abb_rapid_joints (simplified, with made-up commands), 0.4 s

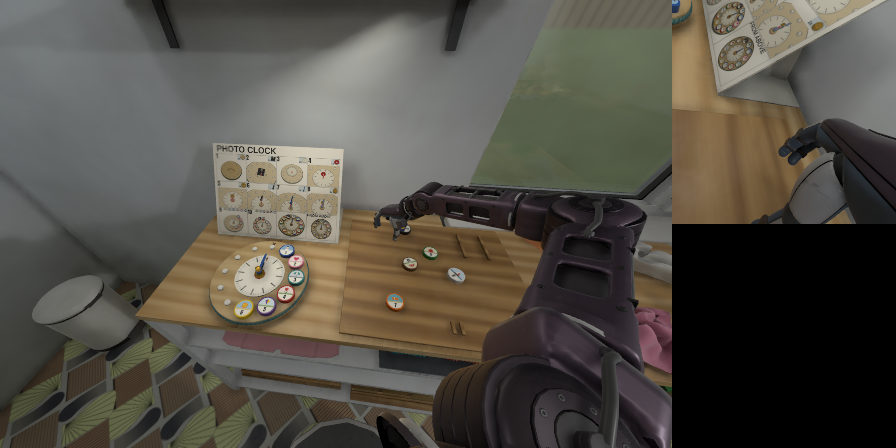R joints 99 81 -120 91 87 -32 6, 484 -432 64, 0 0 -100, 100 10 0, 63, tips 13 1 105, 20 77 106, 5 77 105, -8 33 55, -18 33 50. Torso joints 607. Base. Camera 123 -45 554, 64 -37 -67, -50 -87 0
MoveAbsJ [99.2,81.1,-119.8,91.0,87.0,-32.5,6.5], v10, fine, tool0;
g_MoveTo 63.0;
Set_thumb [12.8,1.3,104.6];
Set_index [19.7,77.1,105.7];
Set_middle [5.2,76.8,105.4];
Set_ring [-8.4,33.5,55.3];
Set_little [-18.0,33.1,49.8];
Set_torso [606.8];
Set_base [0.0,0.0,0.0];

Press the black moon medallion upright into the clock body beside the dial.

MoveAbsJ [90.1,76.7,-113.9,65.9,115.0,-33.1,-23.9], v300, fine, tool0;
g_MoveTo 63.3;
Set_thumb [12.9,1.0,104.5];
Set_index [19.7,77.3,105.7];
Set_middle [5.1,76.7,105.4];
Set_little [-17.8,33.2,49.8];
